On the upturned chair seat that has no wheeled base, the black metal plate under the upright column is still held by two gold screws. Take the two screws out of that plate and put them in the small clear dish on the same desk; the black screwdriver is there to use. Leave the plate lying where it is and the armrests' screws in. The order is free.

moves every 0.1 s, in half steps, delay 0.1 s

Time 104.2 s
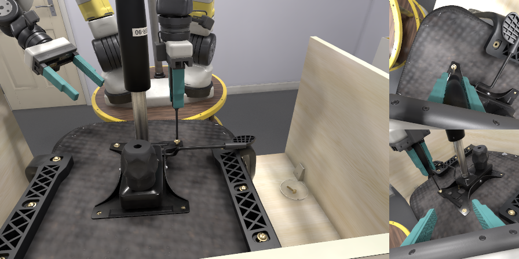C534 R433572399573557463455500411074e398481494 L488578392497600494534495406027e509480477

hold
hold
L501496503
L501492503498506499500
L501490503499524497500
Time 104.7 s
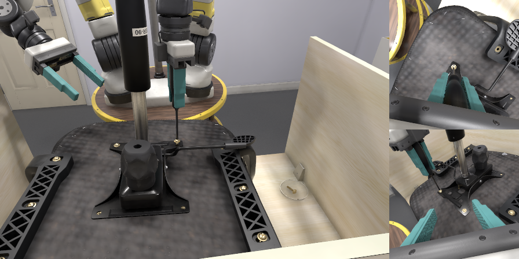C534 R433572399573557463455500411074e398481494 L488578392497600493539495408027e509480477

L501492503499548497500
L499496502498576495500
L500498500496596494500
L502498501496602494500
L502498501496604492500
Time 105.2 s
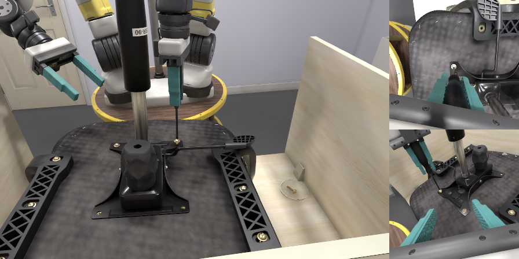C534 R433572399573557463455500411074e398481494 L488577392497600493477493403027e510480478

L500498500496606492500
L497498501498606493500
L499498502498606493500
L499498502496606494500
L499498502496606494500
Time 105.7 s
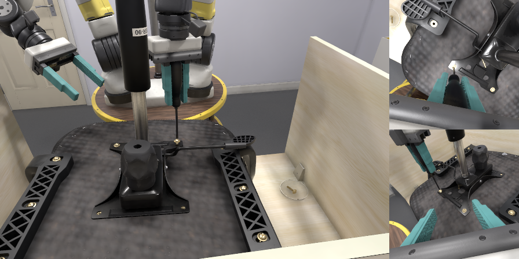C534 R433572399573557463455500411074e398481494 L487577392497600494406495467027e511480477

L499498502496606492500
L499498502496606492500
L499498502496606492500
L499498504496606492500
L501498504496606494500
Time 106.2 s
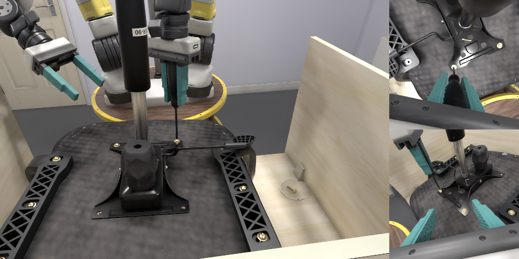C534 R433572399573557463455500411074e398481494 L487577392497600493421502561027e512481476

L501498504498606495500
L501498504496604492500
L501500504496604492500
L501498504496606492500
L501498504496606494500
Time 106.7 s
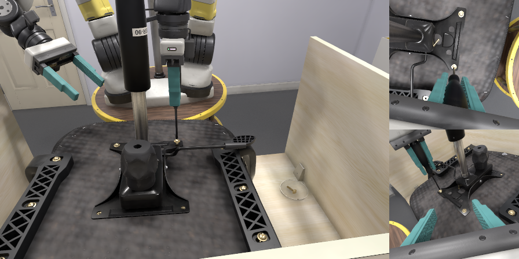C534 R433572399573557463455500411074e398481494 L487577392497600494508507599027e513481477

L501498503496606494500
L501498503496606492500
L501500504496602492500
L502500505498584495500
L501498503497562497500
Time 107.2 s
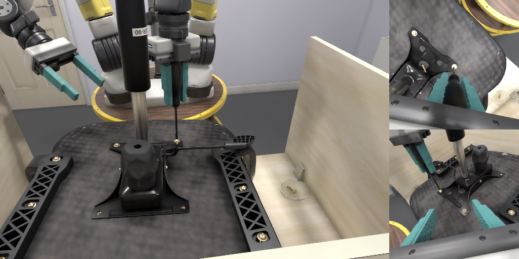C534 R433572399573557463455500411074e398481494 L487577392497600493587506549027e515481477

L501498503498534499500
L501500503500512500500
L501506503
L499510502500496500500
L499506502500476500500
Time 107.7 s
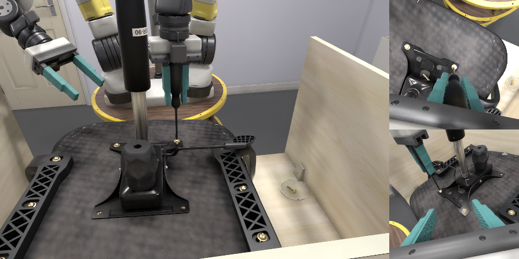C534 R433572399573557463455500411074e398481494 L487578392497600494595505529027e515481476

L497502501501452504500
L500502500502426507500
L498502499504404508500
L498502499504394508500
L498502499502392507500
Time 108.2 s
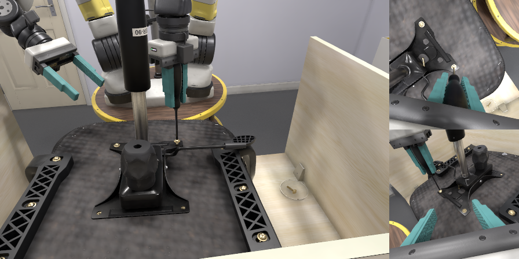C534 R433572399573557463455500411074e398481494 L487578392497600494560506580027e514481476

L500502500501392509500
L500502500501394509500
L500502500502394507500
L501502498502392507500
L501502498502392507500
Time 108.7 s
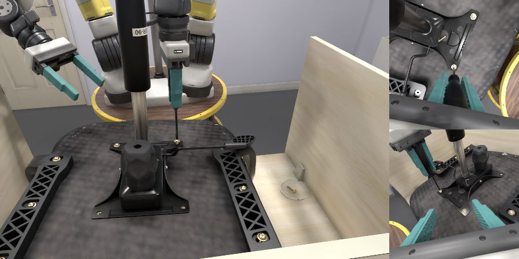C534 R433572399573557463455500411074e398481494 L487578392497600494466505594027e513481476

L503502499502392507500
L502502501502392507500
L502502501502392507500
L502502501502392507500
L504502501502392507500
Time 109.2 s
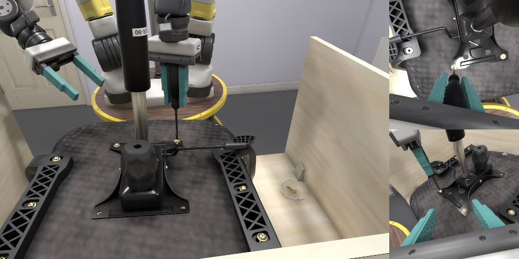C534 R433572399573557463455500411074e398481494 L487578392497600494403498522027e512481476

L504502501502392507500
L504502501502392507500
L504502501502392507500
L503502503502392507500
L501502503502392507500
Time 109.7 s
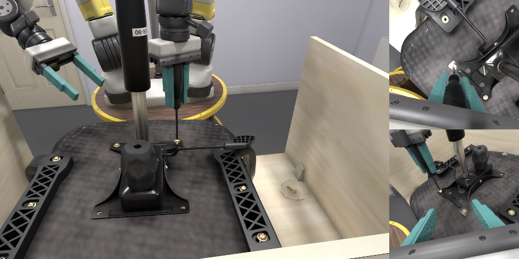C534 R433572399573557463455500411074e398481494 L487578392496600494429493430027e511480476

L501502503504392506500
L501502503504392508500
L501502504502396507500
L501502504502414505500
L501502503503436503500
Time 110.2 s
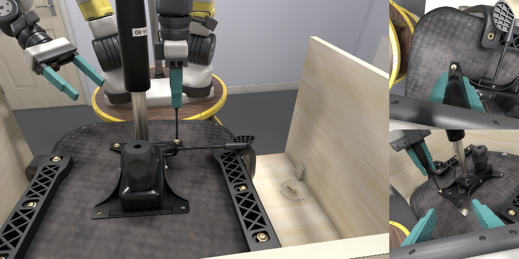C534 R433572399573557463455500411074e398481494 L488578392497600493518494402027e510480477

L501502503501464503500
hold
hold
hold
L501496503
L501492503500502500500
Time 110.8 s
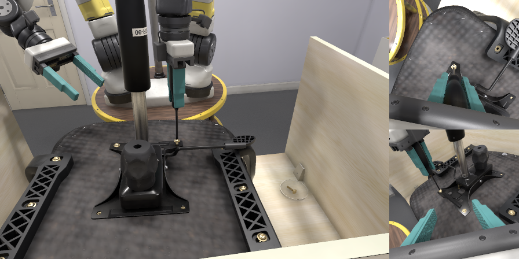C534 R433572399573557463455500411074e398481494 L488578392497600493539495408027e509480477

L501490503498522499500
L501494503499548497500
L501496503498574495500
L500498500496594494500
L502498501496604494500
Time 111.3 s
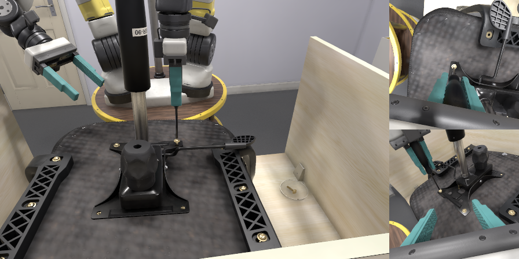C534 R433572399573557463455500411074e398481494 L488577392497600493497493400027e510480478

L502498501496606492500
L500498500496604492500
L499498502496604492500
L499498502498606493500
L499498502498606493500
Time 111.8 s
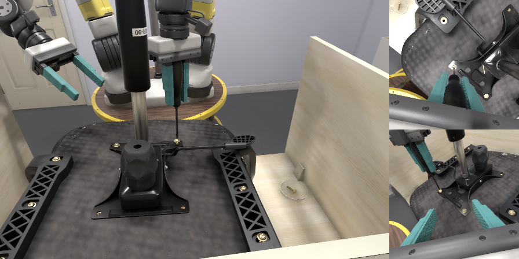C534 R433572399573557463455500411074e398481494 L487577392497600493410494457027e511480477

L500498500496606494500
L499498502496606494500
L499498502496606492500
L499498502496606492500
L499498504496606492500
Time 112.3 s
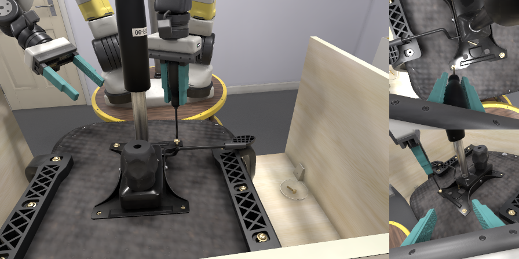C534 R433572399573557463455500411074e398481494 L487577391497600493410500544027e512480477

L501498504496606494500
L501498504496606494500
L501498504496606492500
L499498504496606492500
L499498504496606492500
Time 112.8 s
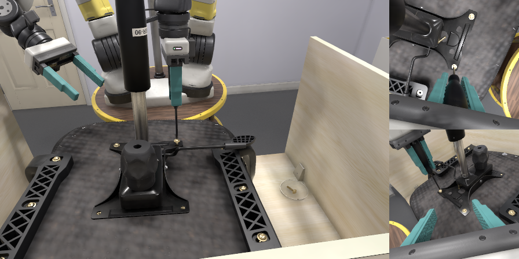C534 R433572399573557463455500411074e398481494 L487577392497600493489506599027e513481477

L501498503496606492500
L503500503496606492500
L501500504496604494500
L501498504498602495500
L502498505498584495500
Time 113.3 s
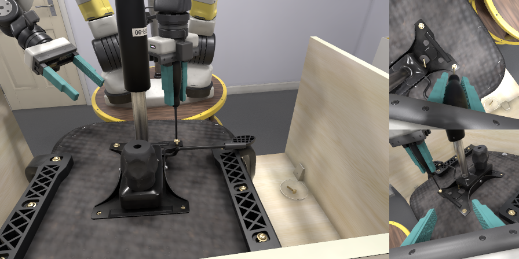C534 R433572399573557463455500411074e398481494 L487577392497600493577507563027e514481477

L501498503497562497500
L501498503499534497500
L501500503
L499506502500502500500
L499510502500496500500
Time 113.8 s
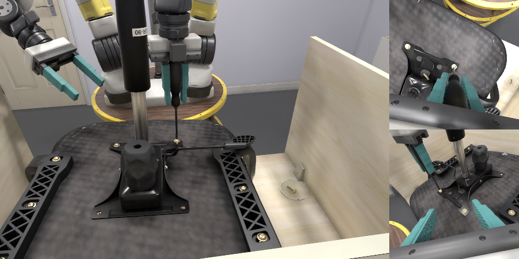C534 R433572399573557463455500411074e398481494 L487577392497600494595505529027e515481476

L501506503499476502500
L499502502501452504500
L498502499502426507500
L498502499504404508500
L498502499502394507500
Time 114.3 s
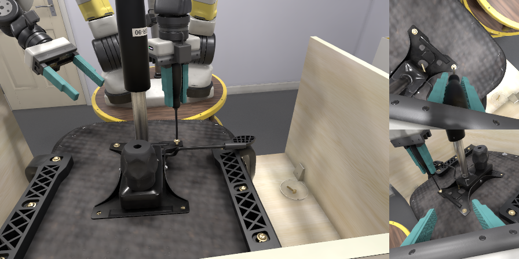C534 R433571399573557463455500411074e398481494 L487578392497600494575506566027e515481476

L500502500502394507500
L500502500501394509500
L501502498501392509500
L501502498502392507500
L501502498502392507500
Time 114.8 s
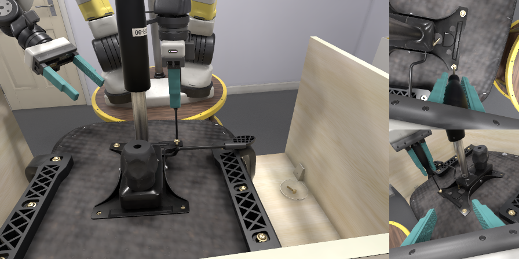C534 R433571399573557463455500411074e398481494 L487578392497600494476505597027e513481476

L503502499502392507500
L503502499502392507500
L502502501502392507500
L502502501502392507500
L504502501502392507500
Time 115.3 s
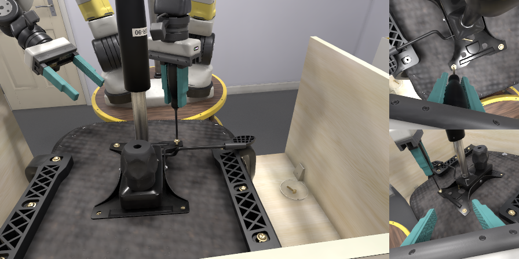C534 R433572399573557463455500411074e398481494 L487578392497600494409500541027e512481476

L504502501502392507500
L504502501502392507500
L504502501502392507500
L503502503502392507500
L503502503502392505500
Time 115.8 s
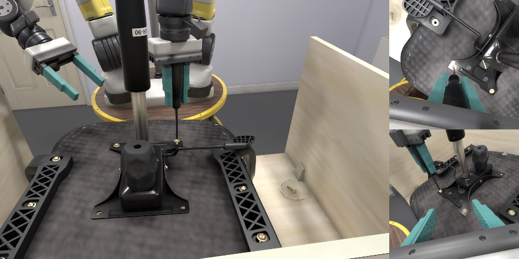C534 R433572399573557463455500411074e398481494 L487578392496600494416493446027e511480476

L501502503504392506500
L503502503504392508500
L502502505502392507500
L501502504502396505500
L501502503502414505500
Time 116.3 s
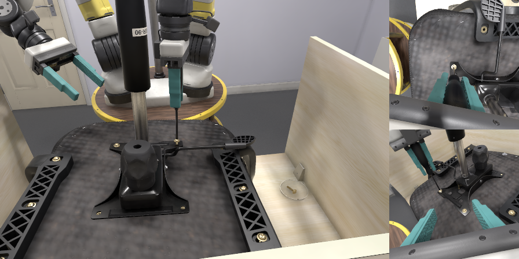C534 R433571399573557463455500411074e398481494 L487578392497600493510493401027e509480477

L501502503502436505500
L501502503501464503500
hold
hold
L501496503
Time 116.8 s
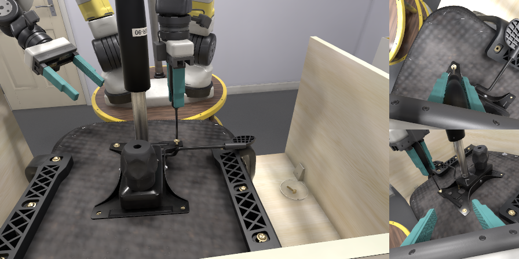C534 R433572399573557463455500411074e398481494 L487578392497600493538495408027e509480477

L501492503500502500500
L501490503498522499500
L501492503499548497500
L501496503498574495500
L502498501496594494500
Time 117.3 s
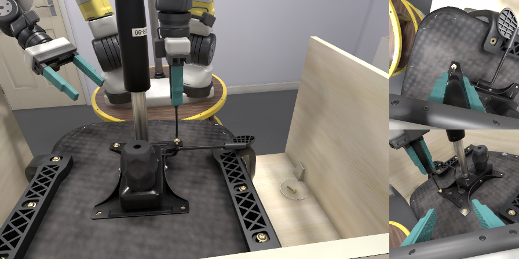C534 R433572399573557463455500411074e398481494 L487576392497600494514494401027e510480478

L502498501496602494500
L502498501498606493500
L500500500496606492500
L500498500496606494500
L499498502496606492500
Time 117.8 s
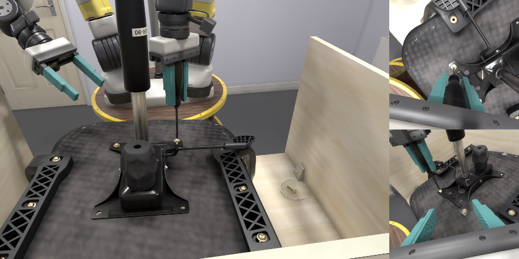C534 R433572399573557463455500411074e398481494 L487577392497600493426493433027e510480477

L499498502496604492500
L499498502496604492500
L499498502496606494500
L499498502498606493500
L499498502496606492500
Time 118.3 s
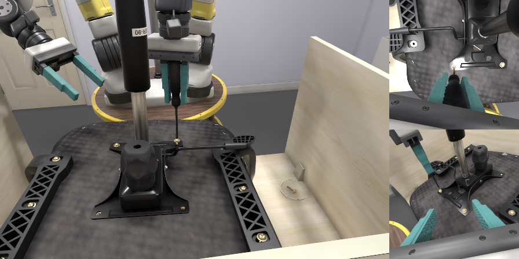C534 R433571399573557463455500411074e398481494 L487576392497600493406499535027e512480477

L499498502496606492500
L499498504496606492500
L499498504496606494500
L501498504496606494500
L501498504496606492500
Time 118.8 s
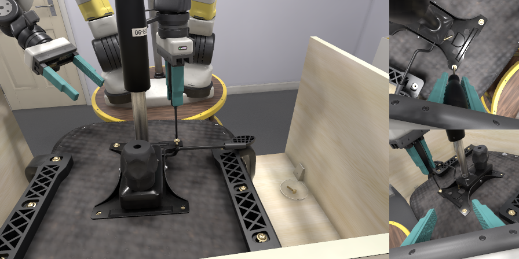C534 R433572399573557463455500411074e398481494 L487576392497600493469505595027e513481477

L501498504496606492500
L501498504496606492500
L501498504496606492500
L501500504496606492500
L503500503498602495500
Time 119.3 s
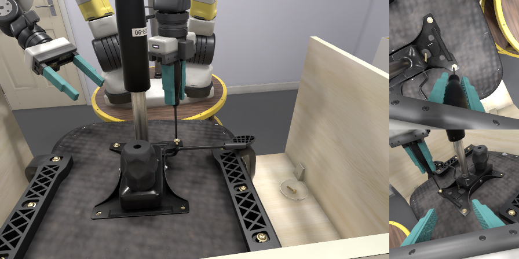C534 R433572399573557463455500411074e398481494 L487576392497600493564507577027e514481477

L501498503498584495500
L501498503497562497500
L501500504499534497500
hold
L499504502
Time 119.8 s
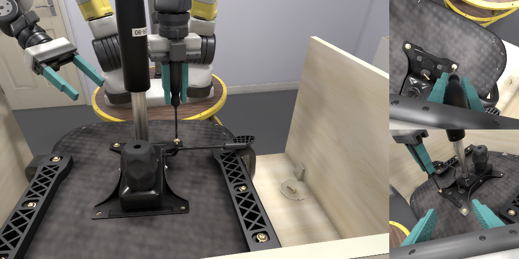C534 R433572399573557463455500411074e398481494 L487577393497600493596505529027e515481477

L500508500499496502500
L501506503499478502500
L499502502501452504500
L498502499502424505500
L498502499504404508500
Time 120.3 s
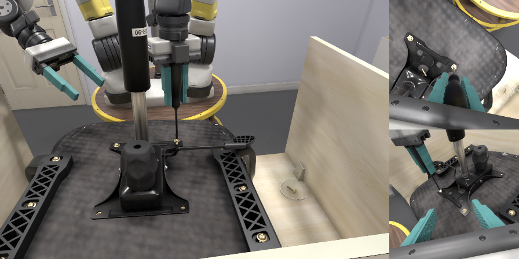C534 R433571399573557463455500411074e398481494 L487578392497600493585506552027e515481476

L498502499502396507500
L500502500501394509500
L500502500501394509500
L500502500502394507500
L501502498502392507500
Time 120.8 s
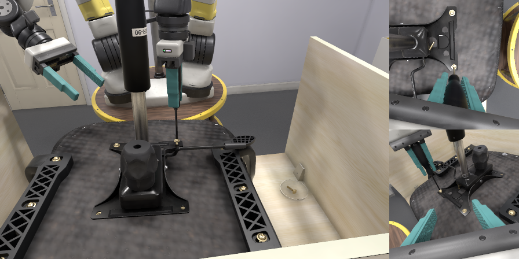C534 R433572399573557463455500411074e398481494 L487578392497600494495506600027e513481476

L503502499502392507500
L503502499502394507500
L503502499502394507500
L503502499502392507500
L502502501502392507500
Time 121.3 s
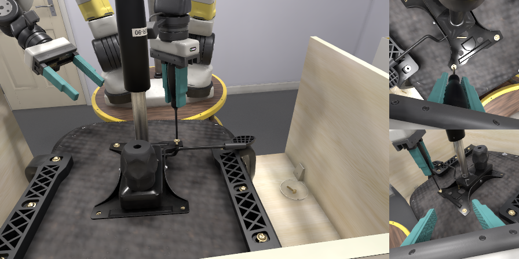C534 R433572399573557463455500411074e398481494 L487578392497600494419501558027e512481476

L504502501502392507500
L504502501502392507500
L504502501502392507500
L504502501502392505500
L503502503502394505500
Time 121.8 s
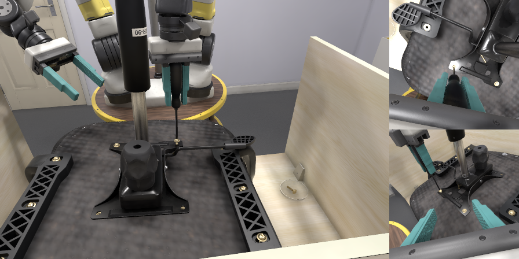C534 R433572399573557463455500411074e398481494 L487578392497600494412494454027e511480476

L503502503502394507500
L503502503502392507500
L501502503504392506500
L501502503504394506500
L501502504502398507500
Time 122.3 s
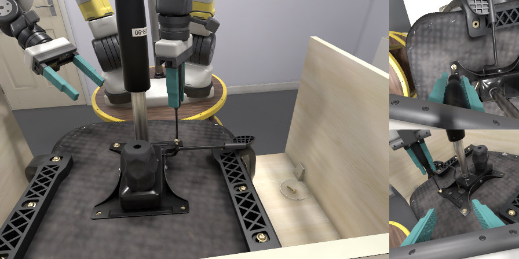C534 R433572399573557463455500411074e398481494 L487578392497600494481493402027e510480477

L501502504502414505500
L501502503502436505500
L501502503501464503500
hold
hold
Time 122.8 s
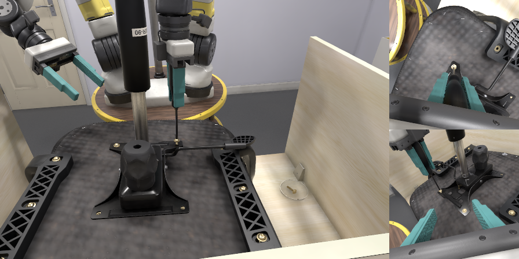C534 R433572399573557463455500411074e398481494 L487578392497600493539495408027e509480477

hold
L501496503
L501492503500504500500
L501490503498524499500
L501492503499548497500
L501496503498574495500
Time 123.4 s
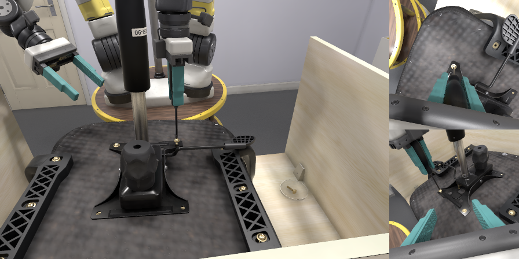C534 R433572399573557463455500411074e398481494 L487576392497600493527494404027e509480478

L502498501496594494500
L502498501496604492500
L502498501496606492500
L500498500496604492500
L500498500498604495500
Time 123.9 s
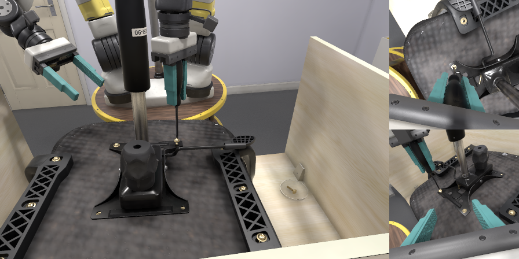C534 R433572399573557463455500411074e398481494 L488576392497600493441493420027e510480478

L499498502498606493500
L499498502496606492500
L499498502496606494500
L499498502496606494500
L499498502496606492500
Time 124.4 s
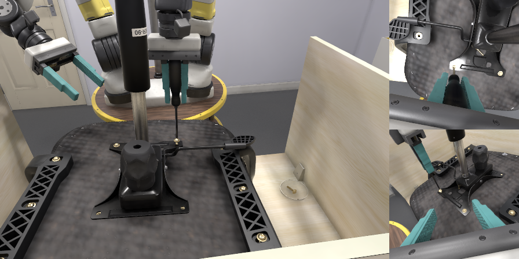C534 R433572399573557463455500411074e398481494 L487576392496600493400497506027e511480477

L499498504496606492500
L499500502496606492500
L499498504496606492500
L499498504496606492500
L501498504496606494500
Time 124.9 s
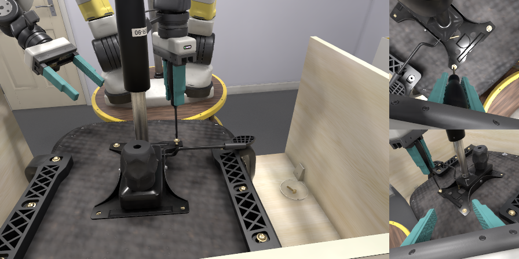C534 R433572399573557463455500411074e398481494 L487576392497600493451504587027e512481477

L501498504498606495500
L501498504496606492500
L501500503496606492500
L501498504496604494500
L501498504496604494500
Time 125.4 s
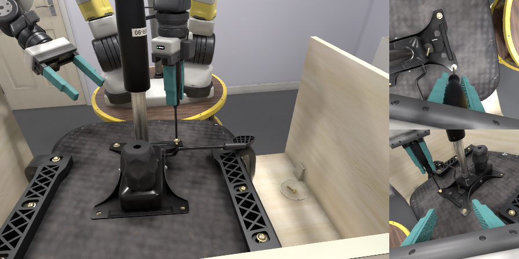C534 R433572399573557463455500411074e398481494 L487576392497600494547507588027e514481477

L503498503496602494500
L501498503498586495500
L501498503498562495500
L501500503499534497500
L501502503
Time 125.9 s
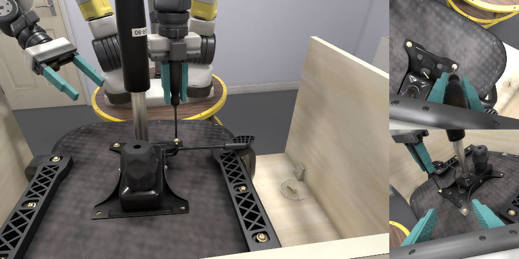C534 R433572399573557463455500411074e398481494 L487576392497600493595505531027e515481477

L501506503
L499508502500496500500
L499506502499478502500
L499502502501454504500
L499502502502424507500
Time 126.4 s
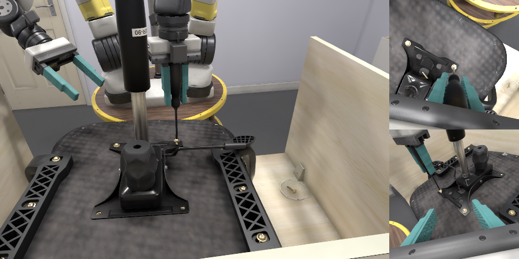C534 R433571399573557463455500411074e398481494 L487578392497600493592505540027e515481476

L498502499502404507500
L498502499502394507500
L498502499504392508500
L500500500502392507500
L500502500502394507500
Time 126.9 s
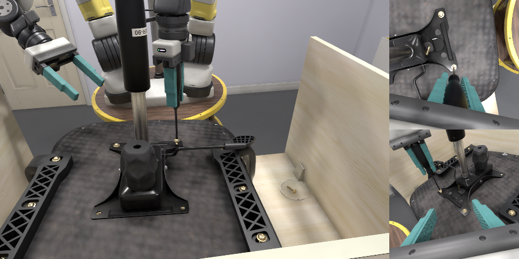C534 R433572399573557463455500411074e398481494 L487577392497600494524506597027e514481476

L501502498501394509500
L501502498502394507500
L501502498502392507500
L502502501502392507500
L502502501502392507500
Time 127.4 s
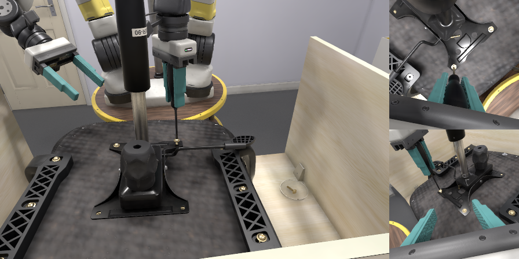C534 R433572399573557463455500411074e398481494 L487577392497600494432502573027e512481476

L502502501502394507500
L504502501502394507500
L504502501502392507500
L504502501502392507500
L503502503502392505500
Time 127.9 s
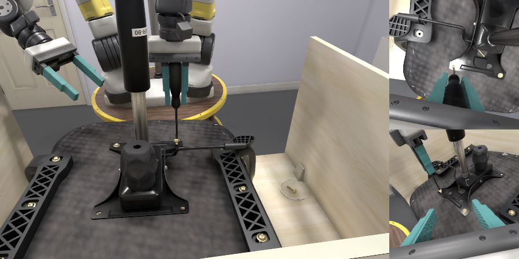C534 R433572399573557463455500411074e398481494 L487577392496600494402495482027e511480476

L503502503502394505500
L503502503502394507500
L503502503502394507500
L501502503504394506500
L501502503504392506500
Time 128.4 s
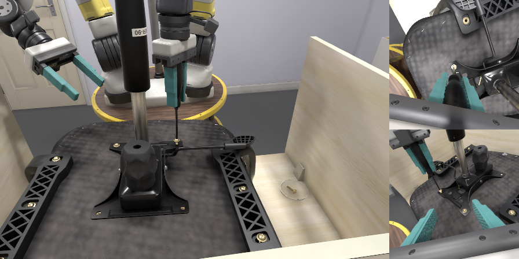C534 R433572399573557463455500411074e398481494 L487577392496600493462492408027e510480477

L501502504502396505500
L501502504502414505500
L501502504502436505500
L501502503501466503500
L501502503500488500500
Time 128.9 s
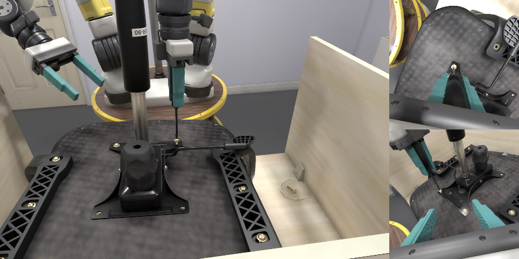C534 R433572399573557463455500411074e398481494 L487577392497600493537495407027e509480477

hold
hold
L501496503
L501492503500504500500
L501490503498524499500
L501492503499548497500
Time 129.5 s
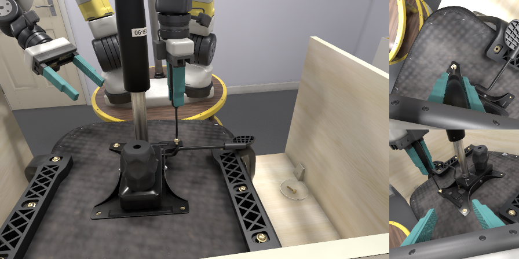C534 R433572399573557463455500411074e398481494 L487577392497600494538495408027e509480478

L501496503498574495500
L502498501496594494500
L502498501496604494500
L500498500496606492500
L500498500496606492500
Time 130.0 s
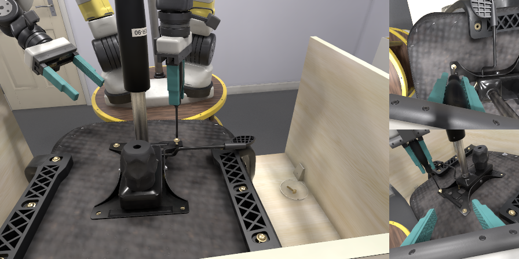C534 R433572399573557463455500411074e398481494 L488576392496600493468492406027e510480478

L499498502496606492500
L499498502496604492500
L499498502498604493500
L499498502498606493500
L499500502496606494500
